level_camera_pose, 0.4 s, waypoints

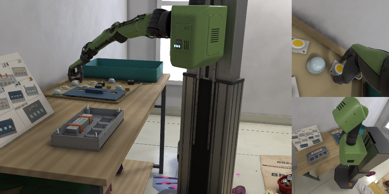R -424 443 1831, 0 100 -1, -97 1 25, 31, tips 15 16 124, 15 79 125, 6 44 74, -10 40 66. Base. Camera 461, 0 28 96, 100 -2 0
R394611708500600499403501525031t500500500i500500500m500500500r500500500 B500500500

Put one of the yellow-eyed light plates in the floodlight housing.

R394611708501600499403501525017t501509499i501490499m500500497r500500498
